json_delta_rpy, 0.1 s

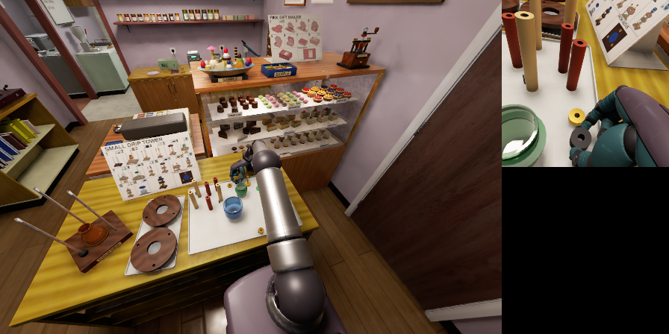R 656 11 40, -36 16 -92, 40 92 0, 12, tips 16 28 124, 15 66 125, 6 44 67, -10 40 60, -21 40 54. Base. Camera 22 128 774, 68 -22 -70, -30 -95 0

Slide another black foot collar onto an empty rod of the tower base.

{"arm": {"position": {"x": 2.2, "y": 11.3, "z": 16.3}, "rotation": {"roll": -0.1, "pitch": -0.3, "yaw": -1.6}, "grip": 0.00, "middle": {"middle_x": 0.1, "middle_y": 0.0, "middle_z": -1.8}, "ring": {"ring_x": 0.0, "ring_y": 1.0, "ring_z": -0.9}}}
